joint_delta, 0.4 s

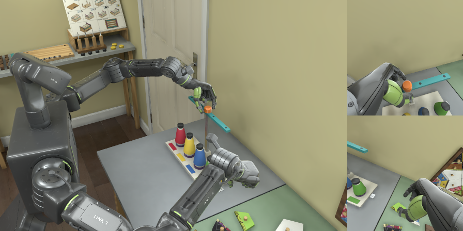R joints 79 51 -62 86 80 -68 30, 594 -236 194, -4 31 -95, 99 14 0, 19, tips 15 23 124, 15 70 125, 6 44 74, -10 40 66, -22 39 59. L joints 97 37 -79 87 69 -69 77, 623 116 261, 11 -44 -89, -96 -26 1, 26, tips 15 -19 125, 15 -75 125, 6 -44 73, -10 -41 63, -22 -40 57. Torso joints 359. Base. Camera 196 -945 978, 22 81 -55, 96 -28 -3

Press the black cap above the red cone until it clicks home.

R500500500500500500500499t500499500i500500500m500500500r500500500l500500500 L520497513491517477488499t500500500m500500501r500501502l500500501 B500500500
